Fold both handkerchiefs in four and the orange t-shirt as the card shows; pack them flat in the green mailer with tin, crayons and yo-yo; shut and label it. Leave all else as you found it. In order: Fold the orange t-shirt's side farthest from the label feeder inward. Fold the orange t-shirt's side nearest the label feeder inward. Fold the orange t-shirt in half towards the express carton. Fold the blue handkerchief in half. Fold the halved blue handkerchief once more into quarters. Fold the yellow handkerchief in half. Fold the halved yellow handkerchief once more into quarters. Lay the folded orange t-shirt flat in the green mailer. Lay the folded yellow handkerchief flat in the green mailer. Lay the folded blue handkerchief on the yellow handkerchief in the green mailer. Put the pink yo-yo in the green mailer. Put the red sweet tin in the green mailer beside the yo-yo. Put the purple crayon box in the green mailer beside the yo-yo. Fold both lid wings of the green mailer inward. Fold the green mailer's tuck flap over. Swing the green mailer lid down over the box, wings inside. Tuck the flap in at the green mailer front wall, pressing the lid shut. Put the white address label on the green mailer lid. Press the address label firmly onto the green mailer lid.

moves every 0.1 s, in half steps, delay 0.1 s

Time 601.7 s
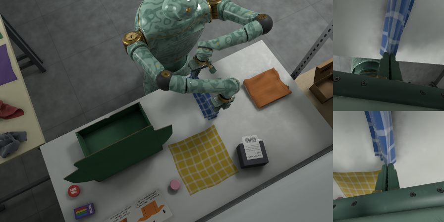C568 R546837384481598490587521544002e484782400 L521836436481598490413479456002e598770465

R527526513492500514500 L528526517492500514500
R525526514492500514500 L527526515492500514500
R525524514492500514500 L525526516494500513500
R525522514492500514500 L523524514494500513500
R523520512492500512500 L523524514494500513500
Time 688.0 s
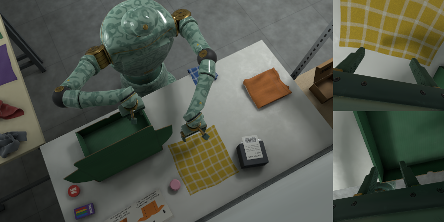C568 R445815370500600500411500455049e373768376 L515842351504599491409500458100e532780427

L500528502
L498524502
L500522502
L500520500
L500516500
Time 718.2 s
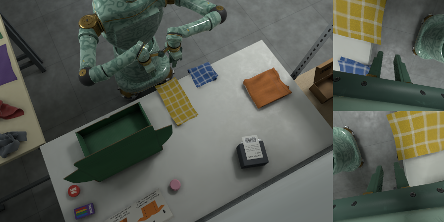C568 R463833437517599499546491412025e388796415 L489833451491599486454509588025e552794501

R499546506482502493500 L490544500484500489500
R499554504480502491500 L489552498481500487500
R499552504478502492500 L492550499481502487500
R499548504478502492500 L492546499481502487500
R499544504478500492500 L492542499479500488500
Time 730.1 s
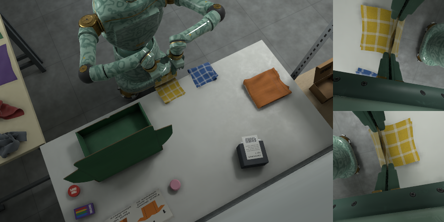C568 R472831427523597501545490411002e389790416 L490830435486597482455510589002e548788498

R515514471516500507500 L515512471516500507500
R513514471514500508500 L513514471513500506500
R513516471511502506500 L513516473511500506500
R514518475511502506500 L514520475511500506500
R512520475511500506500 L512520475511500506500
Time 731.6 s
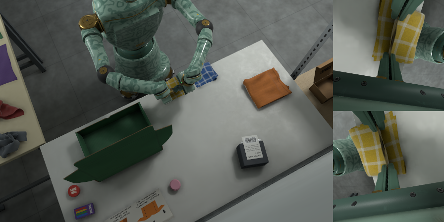C568 R480847411507594532544526414002e409799420 L498846420470595513456474586002e533798484

R498498500
hold
L500498500
L500498500
R502502500 L500502500
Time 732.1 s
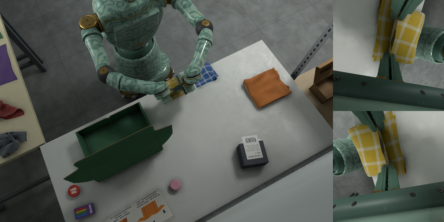C568 R480847411507594532544526414002e410800420 L498846420470595513456475586002e533798483

R503506495 L502506498
R503510495 L502508498
R501510496 L502508498
R501508496 L500508498
R503506495 L500508498
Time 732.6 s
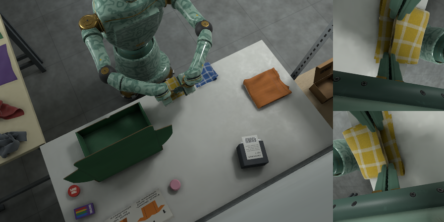C568 R481849410507594532544526414002e411801420 L498848419470595513456475586002e532799483

R502504498
hold
hold
R500502500500500500514 L500500500502500500514
R500502498500500500517 L502500498500500500517
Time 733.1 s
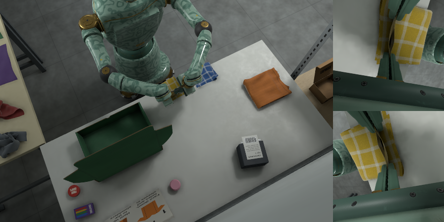C568 R481850409507594532544526414005e412801421 L498849419470595513456475586002e532800483

R502500498498500498500
R502496498496500499504 L502498500498500498504
R502496498496500499500 L502498498496500499500
R501496496495502497503 L501498496496500499503
R501498494495502497500 L503498495495500497500
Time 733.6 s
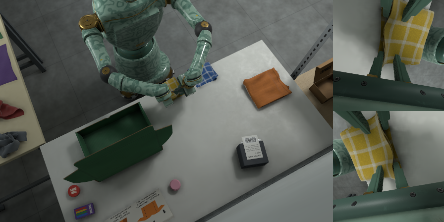C568 R482850408508595530544523413026e412801421 L499849418471595511456476587026e532800483

R503496493495500497500 L503496493495500497500
R505492493493498497500 L504492491491500496500
R506486491489500496500 L504486489489500494500
R506480491487500494500 L504480491489500494500
R503476493486500492500 L505476493487500494500
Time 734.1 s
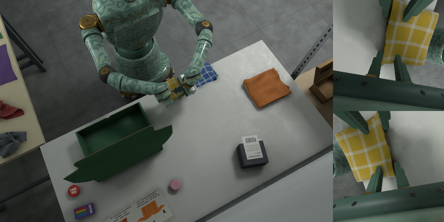C568 R483848406512597523544516412026e411800420 L500847415475597504456485588026e533799483

R501472496484500491500 L504472497484500493500
R500468500482500491503 L500470500482500491503
R498464502482500491500 L498464502482500491500
R497460505482500491500 L497460505482500491500
R495454507482500489500 L496456509480500489500
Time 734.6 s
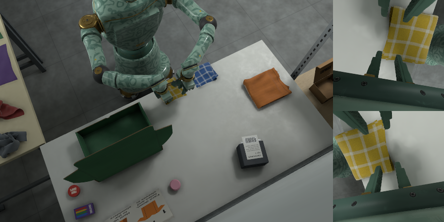C568 R484840405519598507545498411029e405797418 L501839414482598489455502589029e538796487

R496454511482500491500 L496454511482500491500
R498470509489500494500 L497470507489500494500
L498490502
hold
hold
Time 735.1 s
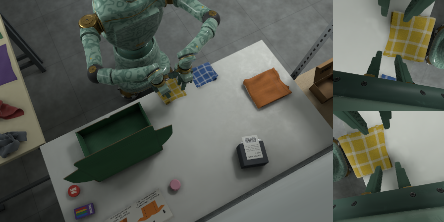C568 R483833406525597497544486412029e399793417 L500832416488597478455515588029e542791491

hold
hold
R501494504507512503505 L519492525504500499500
R502490510511526504509 L539484548506500497500
R505486515513532504500 L549480558504500497500
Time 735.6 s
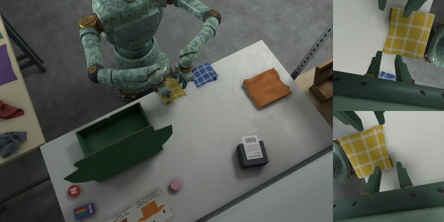C568 R483832406524597499539490408038e400792417 L503830419488597480455513589029e543791492

R503486514513532504504 L545484557506500497500
R504488513513530504500 L541484556508498497500
R505490515513530504504 L537486556506498497500
R505490515513532504500 L535486557505500495500
R505490517513532504504 L532486555508500497500
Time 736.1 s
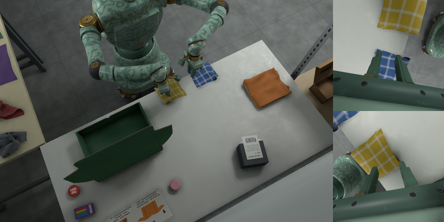C568 R484829410520598504510502401046e403787419 L515826434492598483455511589029e553787505

R505492517513530504500 L528488554508500497500
R508494519513530502504 L524490553506500497500
R508496519511532502500 L520490551506500497500
R508496521509534502504 L516490552506500497500
R510496521507534503500 L514492552506500497500
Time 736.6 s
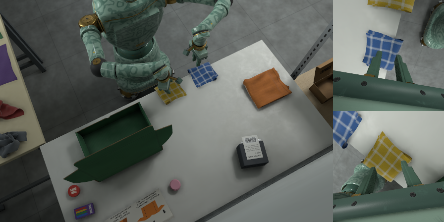C568 R487828415519598510479513403058e406783420 L522823448495599488455508589029e559784516

R510496523507534503505 L513492550506500499500
R511496524507534503500 L513492550506500499500
R511496524507534503504 L509492551506500499500
R511496526507534503500 L507494552506500497500
R513496526506536501504 L505494552506500497500
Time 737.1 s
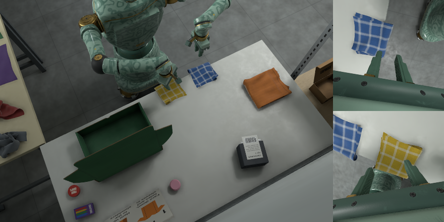C568 R490827421518598510448518416067e408779422 L525822462497600493455505589029e563782527

R513496528506536501500 L503494552506498499500
R514498530507534503505 L501494551506500499500
R516498530507534503500 L499496551506500499500
R516498530507534503504 L497496551506500497500
R518498531507534503500 L493496550506500497500
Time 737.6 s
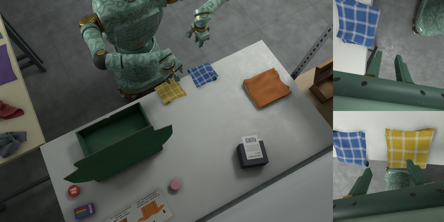C568 R494827429519598509423520440080e411775425 L526821476499600497455502589029e565781537

R516498530506532501500 L490496545
R510498519504520501500 L493498528504500499500
hold
hold
hold
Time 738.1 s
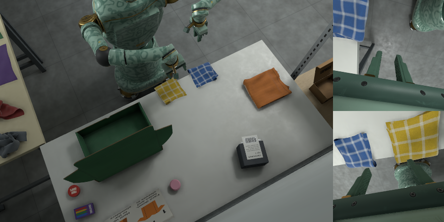C568 R497826434518598510412521456080e415772428 L525820484500600500455500589029e565780543

R498498502
B501501500
B502503500
B504504500
L500500502 B505506500
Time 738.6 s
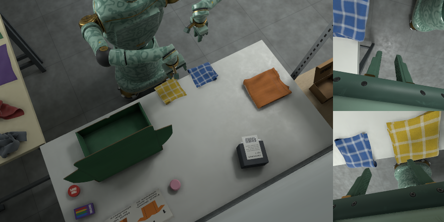C568 R497826434518598510413521456080e415772428 L526820484500600500455500589029e566780543

B506508500
B508510499
B510512499
B511513500
B512514500
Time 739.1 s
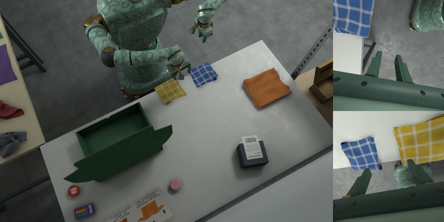C568 R504826432518598510413521456080e421772426 L532820482500600500455500589029e572780541

B513516499
B514518499
B515519499
B517520499
B518521499
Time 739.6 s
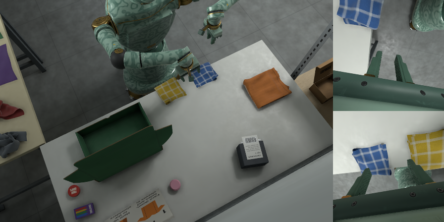C568 R516826429518598510412521456080e432772424 L544820479500600500455500589029e583780538

B518522500
B518523500
B519523499
B520524499
R500500500 B521525499
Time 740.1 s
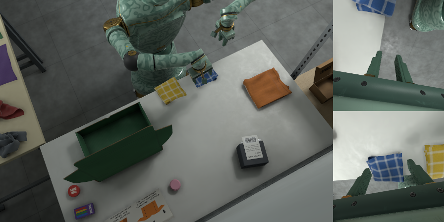C568 R531826426518598509412521457080e447772420 L559820475500600500456500590029e599780535

B521525499
B521525499
B521526499
B521526499
B521525499
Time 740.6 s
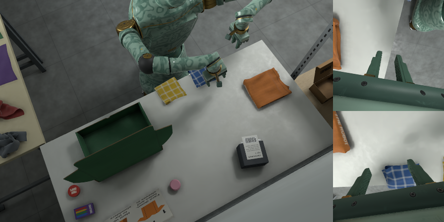C568 R549826421518598509412521457080e465772416 L577820471500600500456500590029e616780530

B520525499
B520525499
B520524499
B519523500
B518522500
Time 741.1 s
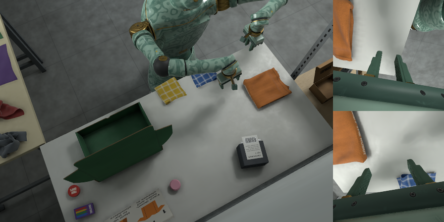C568 R565826417518598509412521457080e482772413 L594820467500600500456500590029e634780525

B518522499
B517521499
B516519499
B515518499
B514517499
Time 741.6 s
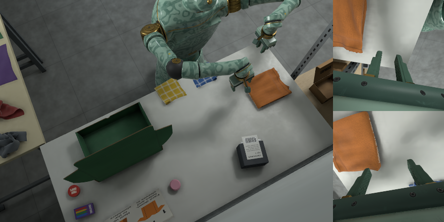C568 R579826414518598509412521458080e496772409 L608820463500600500456500590029e648780522

B513516500
B512514500
B510512500
B508510499
B507509499
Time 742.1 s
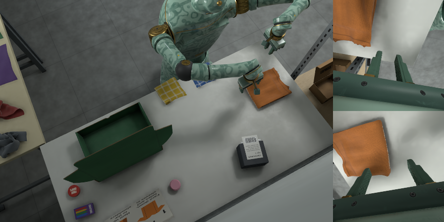C568 R589827411518598509412521458080e506772407 L618820461500600500457500590029e659780519

B506508500
B505506500
B503503500
B501502500
hold
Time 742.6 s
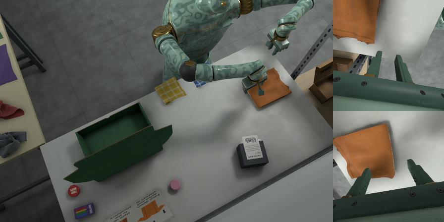C568 R593827410518598509412521458080e511772406 L622820459500600500457500590029e663780518

hold
hold
R500502500500500500494
R505518505498502502500
R510534508498502502494
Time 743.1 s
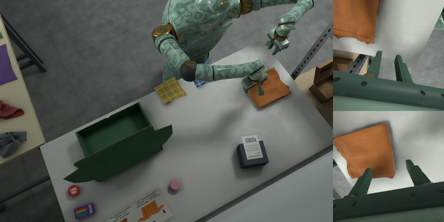C568 R593827410518598509412520458074e511772406 L622820460500600500457500590029e664780518

R512540508498502502500
R509538506499504504494
R509534506497504505500
R509532504496502503494
R505530503498502502500
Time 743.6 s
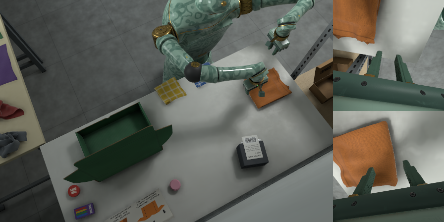C568 R596838412515599507410516460056e516776407 L622820460500600500457500590029e663780518

R502526502499504504500
R500522502
R498520502
R498520500
R500520500
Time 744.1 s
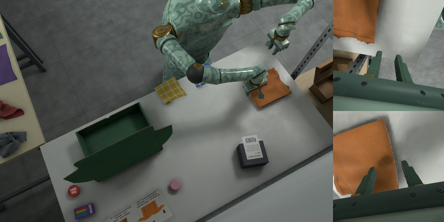C568 R597845412513599506409514462056e519779407 L622820460500600500457500590029e664780518

R500516502
R498514502
R498512500
R500510500
hold
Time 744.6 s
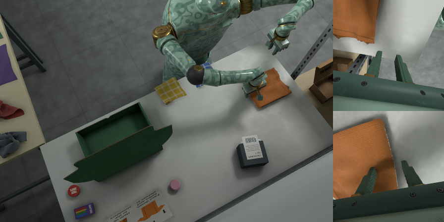C568 R597849412513599506409514462056e519782406 L622820460500600500457500590029e664780518

hold
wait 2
R498500500
R498502500
hold
hold
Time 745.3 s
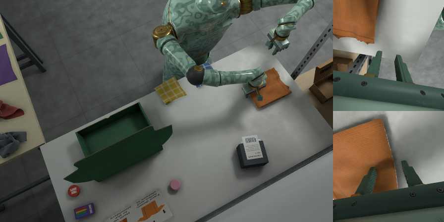C568 R597850412513599506409514462056e519783406 L622820460500600500457500590029e664780518

R500500502
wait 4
R500500500
R500502500
hold
hold
hold
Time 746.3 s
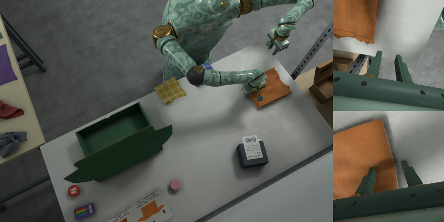C568 R597851412513599506409514462056e519783406 L622820460500600500457500590029e664780518

R498502500
hold
hold
R500500502
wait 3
R498500500
R498502500
hold
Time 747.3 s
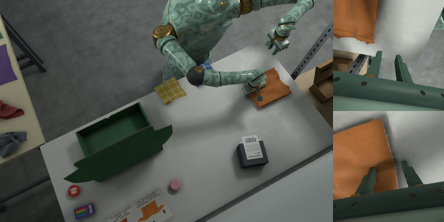C568 R597851412513599506409514462056e519784406 L622820460500600500457500590029e664780518

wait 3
R500502500
hold
hold
R498500502
hold
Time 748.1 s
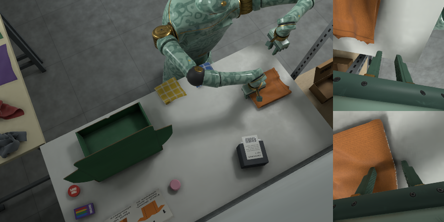C568 R597852412513599506409514462056e519784406 L622820460500600500457500590029e664780518

hold
R500502500
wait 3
R502502502500500498494
R505502503501500496488
R507502505501500496500
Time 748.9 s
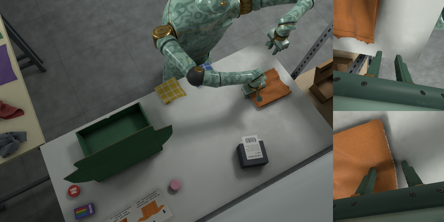C568 R597852412513599506409515462052e519784406 L622820460500600500457500590029e663780518

R507500505501500496493
R507500505503500493500
R507500503503500493494
R507500503503500493500
R507500503503500493493
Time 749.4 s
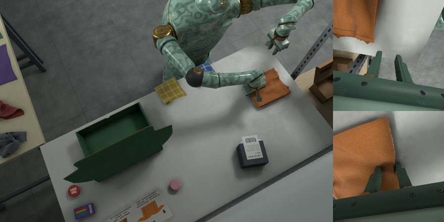C568 R599852413518598508410520462032e518785405 L622820460500600500457500590029e664780518

R507500503504500491500
R505500503504500489494
R505502503505500485500
R507500503507498484494
R507502505507498484500
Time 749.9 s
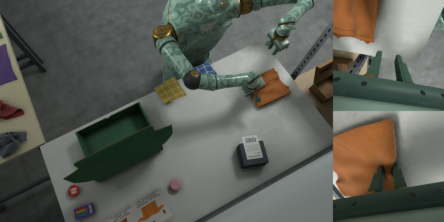C568 R600852414528595511412530463019e514788403 L622820460500600500457500590029e664780518

R505500503504500487500
hold
R503502504502500498500
hold
R502502502500500500493
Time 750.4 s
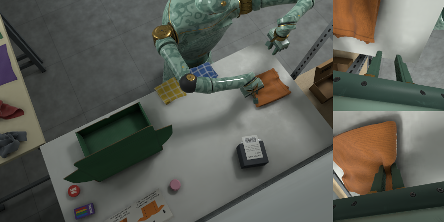C568 R601852414536592515415539464013e511791401 L622820460500600500457500590029e664780518

R502502502500500500493
hold
hold
hold
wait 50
R498496500
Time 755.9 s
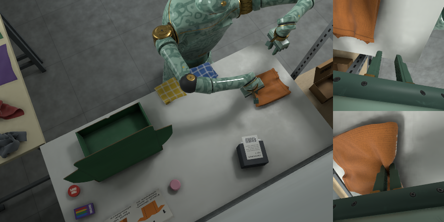C568 R602852414536592515415539464007e511791401 L622820460500600500457500590029e664780518

R500488500
R500482502
R500478502
R500474502
R500472502
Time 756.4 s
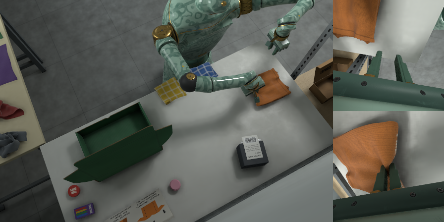C568 R602848414536592515415539464007e511789401 L622820460500600500457500590029e664780518

R500470502498500502500
R503466504
R505462505496500503500e510466512
R507460505496500503500
R507458505496498503500
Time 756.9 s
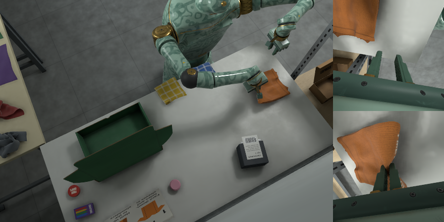C568 R603839415534593513415537463007e512783403 L622820460500600500457500590029e664780518

R505456507496498503500
R505454507497500505500
R505454507497500505500
R505456505494498503500
R503456504494498503500
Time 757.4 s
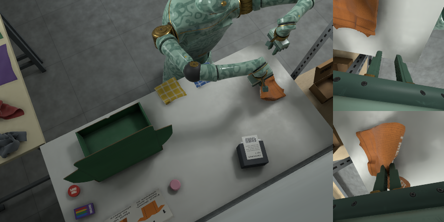C568 R605827417531595511414532461007e516775407 L622820460500600500457500590029e663780518

R499456504494500503500
R497458505492500503500
R497458505492500503500
R497456507492500503500
R495456507491500506500
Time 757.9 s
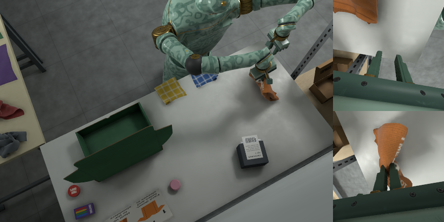C568 R605815417528596505413527459007e517768411 L622820460500600500457500590029e663780518

R495458507491500506500
R495458505491500504500
R493458505491500504500
R491458508493500505500
R491458508493500505500
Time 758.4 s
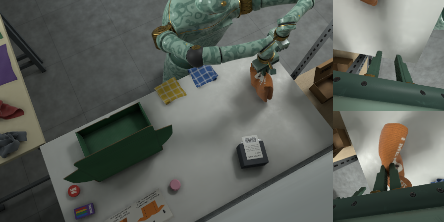C568 R603804419523597497412520456007e519760417 L622820460500600500457500590029e663780518

R489458508491500504500
R489460506491500504500e503486514
R492474503e503496506
Re502500502
hold
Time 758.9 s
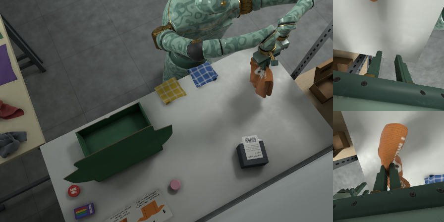C568 R601795420520597491412514455007e519755421 L622820460500600500457500590029e664780518

hold
hold
hold
hold
hold
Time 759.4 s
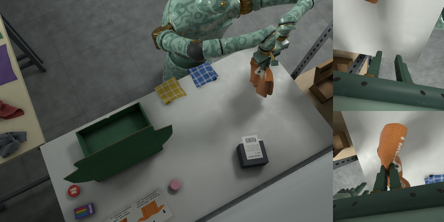C568 R601795420520598491412514455007e520755421 L622820460500600500457500590029e664780518

hold
hold
hold
hold
hold
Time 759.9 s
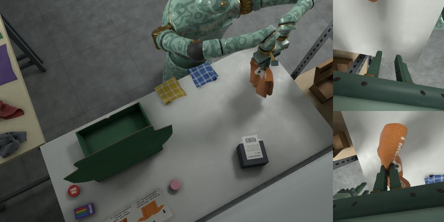C568 R601795420520598491412514455007e520755421 L622820460500600500457500590029e664780518

hold
hold
hold
hold
hold
